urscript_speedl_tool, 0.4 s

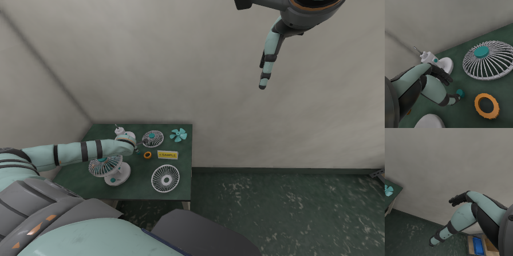R 152 133 279, 0 100 0, 38 0 93, 81, tips 13 -10 103, 18 89 104, 3 90 105. L -320 614 411, 8 99 9, 64 2 -77, 32, tips 13 -17 104, 18 -62 105, 4 -62 105. Base. Camera 664, -1 74 67, 100 2 0

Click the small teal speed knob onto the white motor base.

speedl(in_tool([0.000, 0.000, 0.000, 0.00, 0.00, 0.00]), a=5) # right
rq_move(0) # right
set_thumb([0.000, 0.000, 0.000]) # right
set_index([0.000, 0.000, 0.000]) # right
set_middle([0.000, 0.000, 0.000]) # right
speedl(in_tool([-0.008, 0.004, 0.085, 0.00, 0.00, 0.00]), a=5) # left
rq_move(154) # left
set_thumb([0.000, 0.000, 0.000]) # left
set_index([0.000, 0.000, 0.000]) # left
set_middle([0.000, 0.000, 0.000]) # left
set_base([0.000, 0.000, 0.000])
